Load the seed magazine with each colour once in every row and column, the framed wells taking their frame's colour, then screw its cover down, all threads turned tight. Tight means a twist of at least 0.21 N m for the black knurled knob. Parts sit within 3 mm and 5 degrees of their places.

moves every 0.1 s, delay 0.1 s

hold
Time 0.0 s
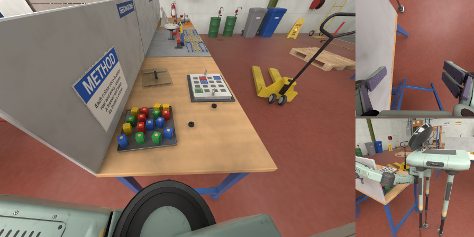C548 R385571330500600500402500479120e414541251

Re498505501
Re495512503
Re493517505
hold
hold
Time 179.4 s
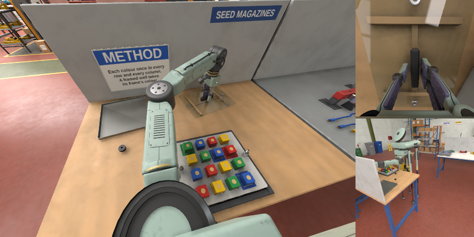C548 R547614401500600500458500591025e485567336

hold
hold
hold
R500497500
R500490500
R499478496e499486498
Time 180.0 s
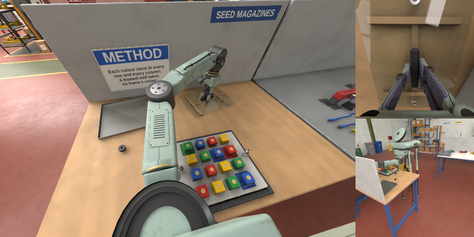C548 R547614401500600500458500591018e485567336

R497466488e494480497
R493466475500502500500e480483494
R490478459500504500500e464491491
R487488449500505500500e457495489
R486493444499505500500e457490485
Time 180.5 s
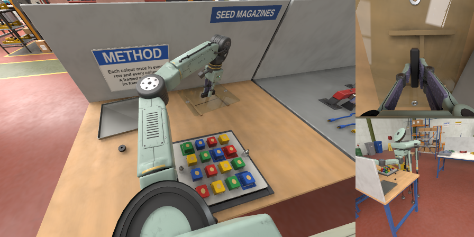C548 R545602394500600501460499591018e477560334

R487494444499505500500e461483482
R486494443499506500500e464484481
R486493444498505500500e469492483
R487493445498505500500e472497484
R488494446499505500500e476497485
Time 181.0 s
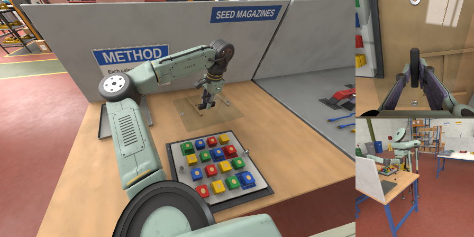C548 R537598362500600501469499595018e456554325

R488494450499505500500e478496485
R490495459499504500500
R493496472
R497498485499501500500
R499499494
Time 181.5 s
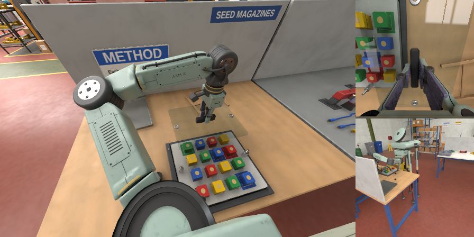C548 R531596339500600501476499597018e445553318

hold
hold
B499500500
B492501500
B478502500
B462503500
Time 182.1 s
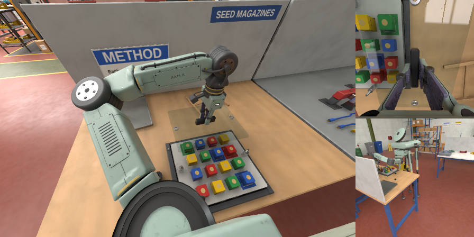C548 R531597337500600500476500597018e445553317

B451504500
B444505499
R500498500 B443506499
B448505500
B457504500
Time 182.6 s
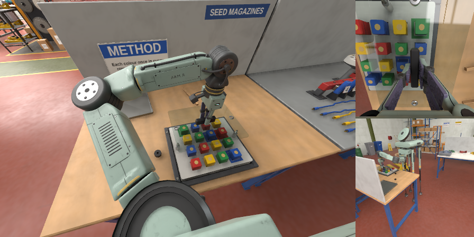C548 R531596337500600500477499597018e445553318

B470503500
B487501500
hold
hold
hold
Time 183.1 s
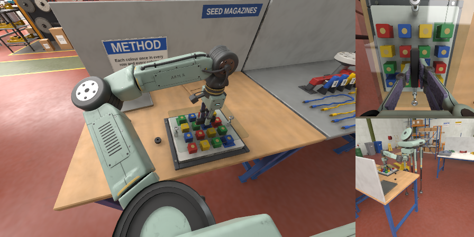C548 R531596337500600501477499597018e445553318

hold
hold
hold
R500499499
R500500498
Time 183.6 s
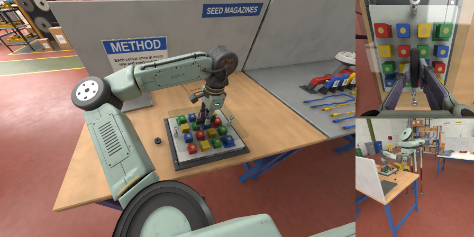C548 R531596337500600500477500597018e445553317

R500502497
R500503498
R500503499
R500503500
R500504500
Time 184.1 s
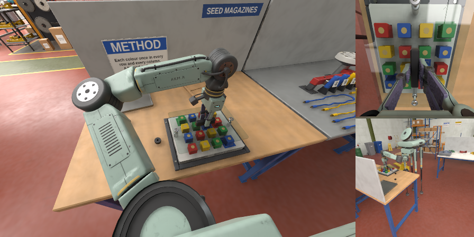C548 R531598336500600500477500597018e444554317

R500504500
R500504500
R500504500
R500505499
R500505499
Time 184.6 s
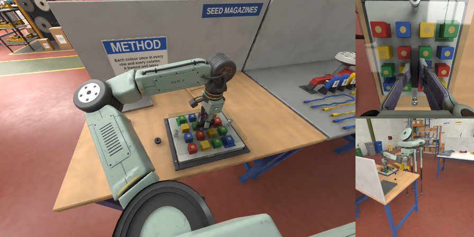C548 R531601336500600500477500597018e444555318

R500504500
R500503500
hold
R500498500
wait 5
R500500500500500500530
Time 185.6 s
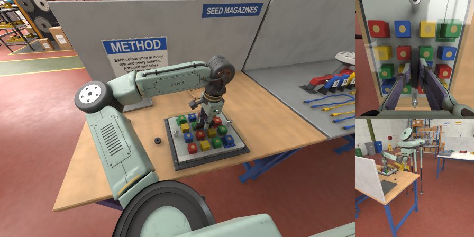C548 R531603336500600500477500597018e444557318

hold
hold
hold
hold
hold
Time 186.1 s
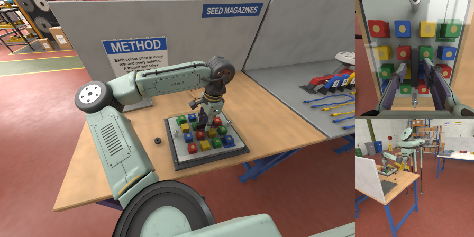C548 R531603336500600500477500597044e444557318

R500499500
R500494500
R500486500
R498475500
R495468499500499500500
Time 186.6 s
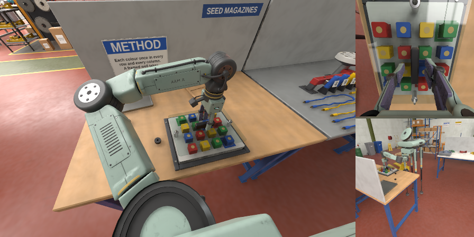C548 R531599336500600500477500597048e444555318

R482476496500493500500e486488485
R467490493500487500500e472495475
R454502491500483500500e462500465
R450508490500482500500e460493454
R450510489499482500500e463493450
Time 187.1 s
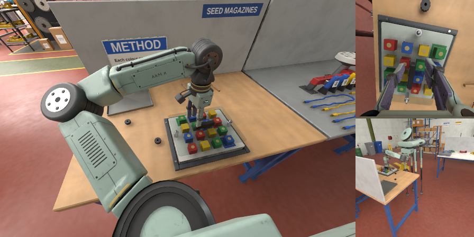C548 R518591334500600501461499592048e434552308

R449509489499481501500e466502452
R449509490500482501500e469510453
R449510490500482500500e473512452
R449510489500481500500e476514451
R455512490499482501500e483502452
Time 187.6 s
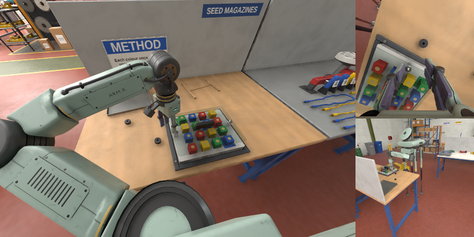C548 R488597328500600501430500571048e416554281

R467522493499488501500e490496460
R482530496500494501500e494501477
R494527499e496507492
R499518500
R500509500500500500500
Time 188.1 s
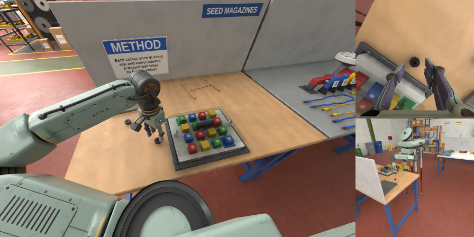C548 R476608325500600500419500559048e410556265

hold
hold
hold
R500504501
R501509501
R501515501
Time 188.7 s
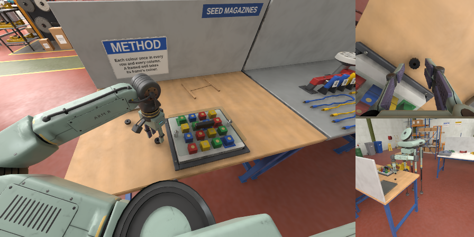C548 R476611325499600500419500559048e410558265

R500519500
R500517500
R500512500
R500505500
hold
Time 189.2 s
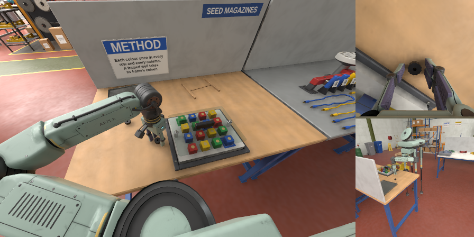C548 R476619325500600500420500559048e409562266

R500500500
hold
R500500500500500500470
hold
hold
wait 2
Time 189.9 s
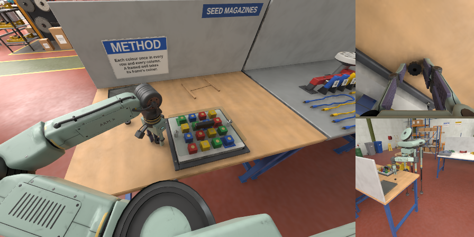C548 R476619325500600500419500559037e409562266

hold
R500499500
R500495500
R501488500e502491500
R503478501e503485501
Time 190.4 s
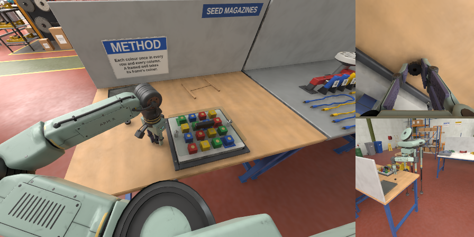C548 R476618325500600500419500559030e409562266

R506468501500498500500e505482504
R514462502499492500500e509475511
R522460503499486500500e513469516
R528462504500484500500e517466519
R531469504500484500500e517469519
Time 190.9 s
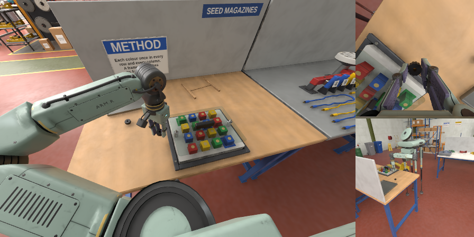C548 R482602326499600500413500550030e413550270

R531489504500490499500e514486524
R529506505e509508532
R521513504e505514527
R513510502
R506504500
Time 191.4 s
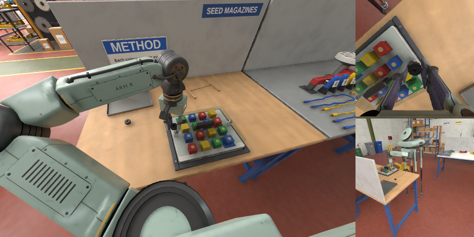C548 R496596328500600500407500537030e420545283

R502501500
hold
hold
hold
R499502500
R499504501
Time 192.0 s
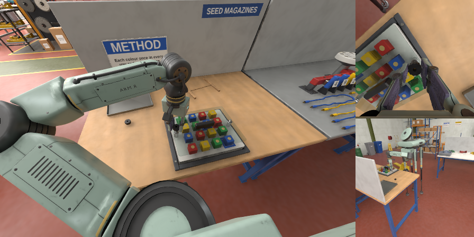C548 R498598329500600500407500537030e420546284

R500505501
R500506500
R500506500
R500505500
R500505500
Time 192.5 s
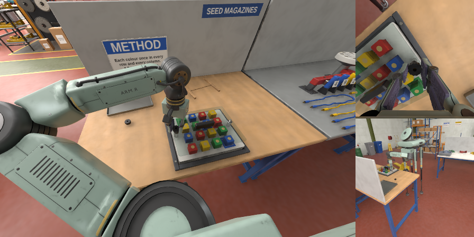C548 R498601329500600500407500537030e420547285

R500504500
R500500500
hold
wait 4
R500499501500522500500
R500499501500545500500e498522511
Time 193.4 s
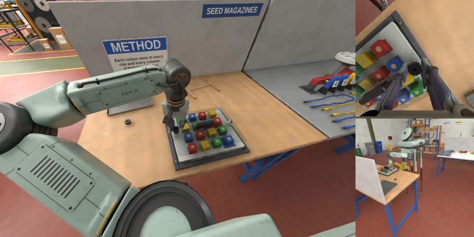C548 R498602329500600500407500537030e420548285

R500499501500555500500
R500499500500555500500e500515508
R500499500500555500500e500506503
R500499500500555500500e500500500
R500499500500555500500e500502501
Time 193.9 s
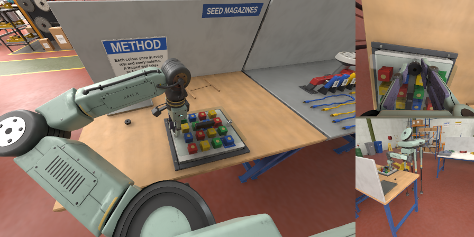C548 R498602329500600500474500596030e419557289

R500499500500556500500e500496498
R500499500500554500500e501501501
R500499500500554500500e500500500
R500499500500556500500e500504502
R500499500500555500500e500498499
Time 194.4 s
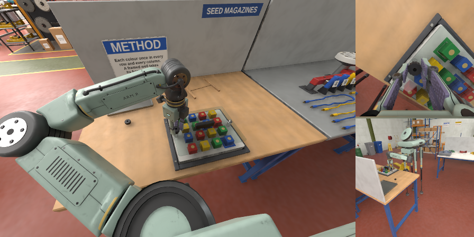C548 R498602329500600500568500574030e419557289

R500499500500555500500e501499500
R500499500500556500500e500498499
R500499500500557500500e500502501
R500499500500555500500e500500500
R500499500500556500500e499508503
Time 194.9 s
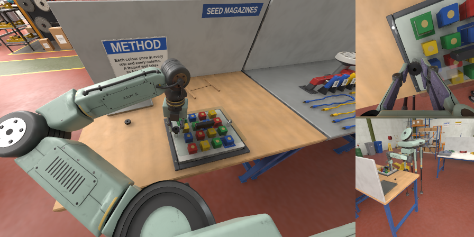C548 R498602329500600500598500482030e418557289

R500499500500551500510
R500499500500532500508
R500499500500512500500
R500500500500502500500
R500501500500496500500e499495497
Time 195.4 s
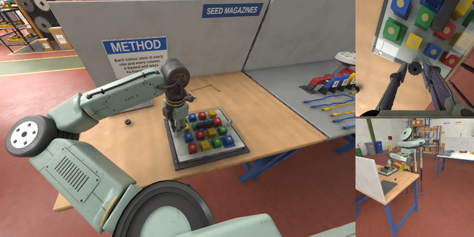C548 R498602329500600500563500422038e419563292

R500501500500477500500e499486493
R500500499500456500500
R500499499500447500500e500475488
R500500500500444500500
R500500500500445500500e503472487
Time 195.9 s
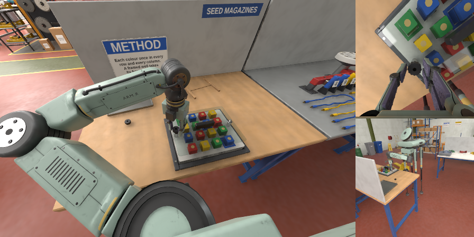C548 R498602329500600500594500465038e419555288

R500500500500444500500
R500499500500443500500e502487494
R500500500500444499500e499501499
R500500501500444500500e500499500
R500500500500444500500e500501501
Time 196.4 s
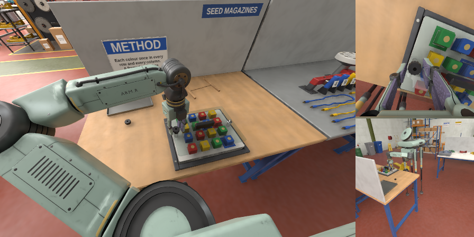C548 R498602329500600500579500562038e420546284

R501500500500445500500e500500501
R500500500500444500500e500501501
R500500500500444500500e500502501
R500500500500445500500e501499500
R500500500500443500500e500501501
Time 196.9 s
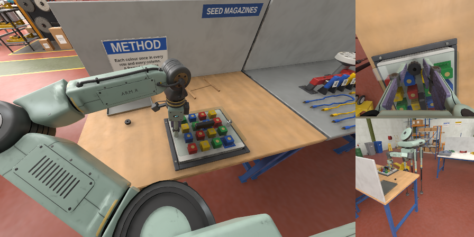C548 R498602329500600500488500599038e420546284

R500500500500444500500e500500500
R500500500500444500500e500501501
R500500500500444500500e500502501
R500500500500444500500e500500500
R500500500500444500500e500502501
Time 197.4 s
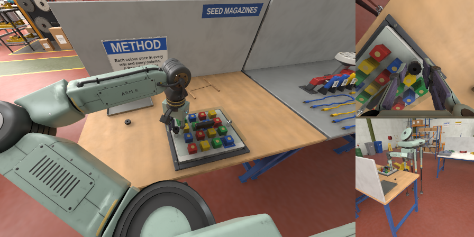C548 R498602329500600500409500541038e420547285

R500500500500445500500e500499499
R500500500500445500500e500500500
R500500500500443500500e499501500
R500500500500443500500e500499499
R500500500500445500500e500497498
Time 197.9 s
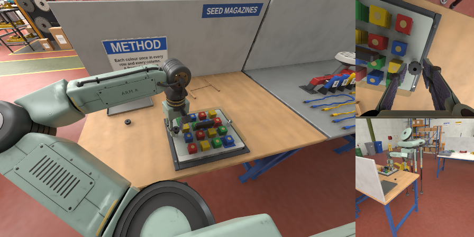C548 R498602329500600500418500442038e420547285

R500500500500444500500e499495496
R500500500500444500500
R500500500500448500500e503484491
R500499500500467500500
hold
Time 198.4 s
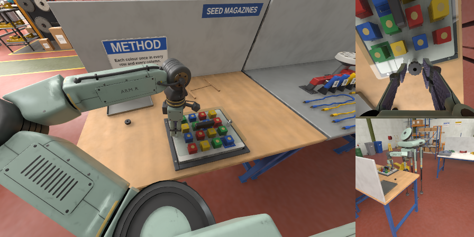C548 R498602329500600500504500400038e421541282

hold
R500500500500500500480
hold
hold
hold
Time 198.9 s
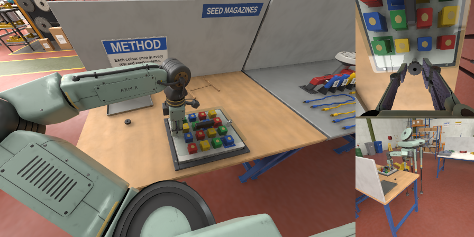C548 R498602329500600500516500401034e421540282

hold
hold
R500500500500504500500
R500500500500523499500
R500501500500544499500
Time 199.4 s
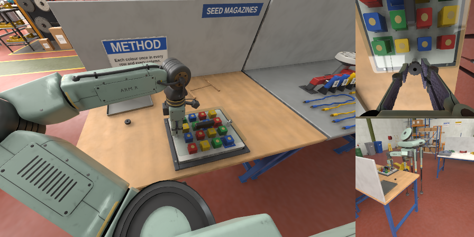C548 R498602329500600500514500401030e421540282

R500501500500554500500
R500501500500555500500
R500501500500555500500
R500501500500556500500e499514507
R500501500500557500500e500505503
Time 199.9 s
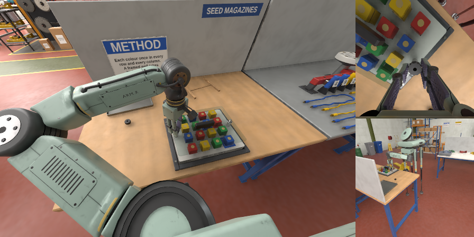C548 R498602329500600499438500422030e419555289

R500501500500556500500e500495498
R500501500500555500500e500502501
R500501500500555500500e500500500
R500501501500555500500e500500500
R500501501500557500500e499497498
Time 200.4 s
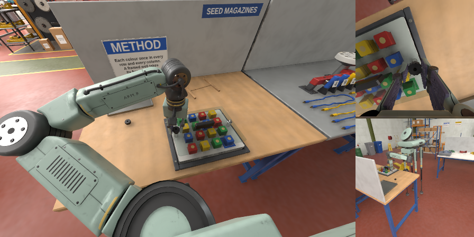C548 R498602329500600499403500523030e419557289

R500501501500556500500e500502501
R500501501500556500500e499501500
R500501501500555500500e500498499
R500501501500556500500e499500499
R500501501500556500500e499501499
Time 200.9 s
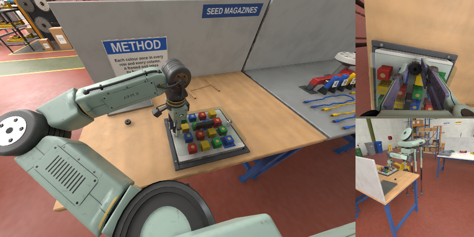C548 R498602329499600500470500595030e419556289

R500501501500555500500e499504501
R500501501500556500500e499502500
R500501501500556500500e500503501
R500501501500556500500e500497498
R500501501500555500500e500502501
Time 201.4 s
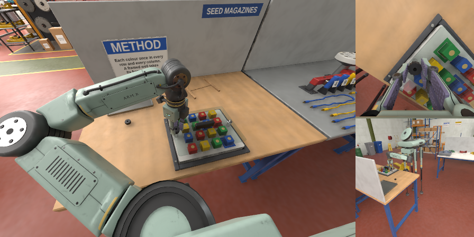C548 R498602329500600501567500575030e419557289

R500501500500557500500e501499500
R500501500500557500500e501504502
R501501500500557500500e500500500
R500501500500556500500e501506503
R500501500500555500500e500517507
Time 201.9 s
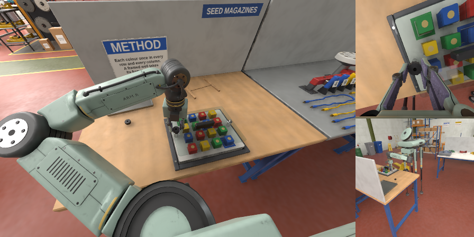C548 R498602329500600501598500481030e418558289

R500501500500552500500e501523510
R500501500500533500500
hold
hold
hold
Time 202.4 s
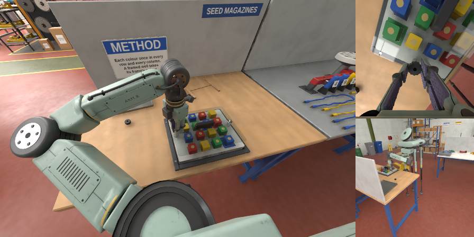C548 R498602329501600500563500422030e419565292

R500501500500500500510
R500501500500500500508
hold
hold
R500499500500487500500
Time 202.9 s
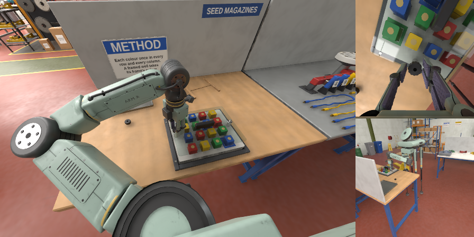C548 R498602329501600500563500422038e419565292

R500499500500466500500e500482493
R500500500500450500500
R500500500500444500500e500473488
R500500500500445500500e502472488
R500500500500444500500e503471487
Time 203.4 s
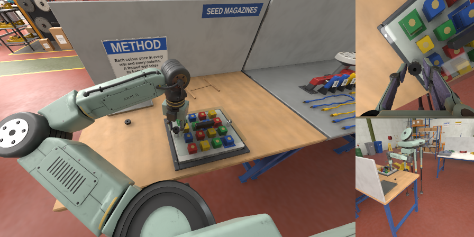C548 R498602329500600501597500474038e418557289

R500500500500444499500e504473487
R500499500500445499500e502486493
R500500500500444500500e501493497
R500501500500444500500e501500501
R500500500500445500500e500501501
